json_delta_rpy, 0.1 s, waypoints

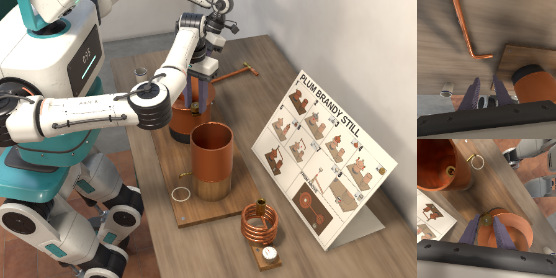R 389 132 191, 0 0 -100, -92 39 0, 38. L 324 411 104, -37 -32 -87, 65 -76 0, 35. Base. Camera 602 -937 1053, -12 73 -67, 99 15 -1

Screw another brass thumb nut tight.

{"right": {"position": {"x": 0.8, "y": 0.4, "z": -0.4}, "rotation": {"roll": 0.0, "pitch": 0.1, "yaw": 3.2}, "grip": 0.00}, "left": {"position": {"x": 0.6, "y": -0.7, "z": 0.5}}}
